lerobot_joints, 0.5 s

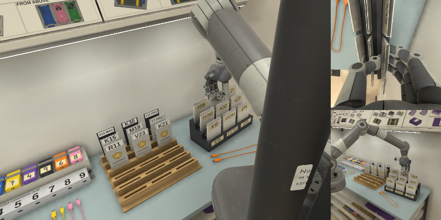R joints -27 52 -44 83 29 68 -82, 727 17 208, 12 9 -99, 82 55 14, 1, tips 0 -14 175, 30 11 177, 0 11 178, -30 10 178. Torso joints 822. Camera -204 263 735, 85 2 -53, -5 -99 -11
{"j1.pos": -27.1, "j2.pos": 51.9, "j3.pos": -44.2, "j4.pos": 82.7, "j5.pos": 29.0, "j6.pos": 67.6, "j7.pos": -81.5, "grip.pos": 1, "thumb_x.pos": 0.0, "thumb_y.pos": -14.0, "thumb_z.pos": 175.1, "index_x.pos": 30.3, "index_y.pos": 10.9, "index_z.pos": 177.4, "middle_x.pos": 0.0, "middle_y.pos": 10.5, "middle_z.pos": 177.9, "ring_x.pos": -30.3, "ring_y.pos": 10.3, "ring_z.pos": 177.6, "t1.pos": 821.9}

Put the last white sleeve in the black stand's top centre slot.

{"j1.pos": -27.2, "j2.pos": 51.9, "j3.pos": -44.3, "j4.pos": 82.8, "j5.pos": 29.0, "j6.pos": 67.6, "j7.pos": -81.6, "grip.pos": 7, "thumb_x.pos": 0.0, "thumb_y.pos": -18.4, "thumb_z.pos": 175.5, "index_x.pos": 30.3, "index_y.pos": 15.1, "index_z.pos": 177.7, "middle_x.pos": 0.0, "middle_y.pos": 14.7, "middle_z.pos": 178.3, "ring_x.pos": -30.3, "ring_y.pos": 13.2, "ring_z.pos": 177.9, "t1.pos": 822.0}
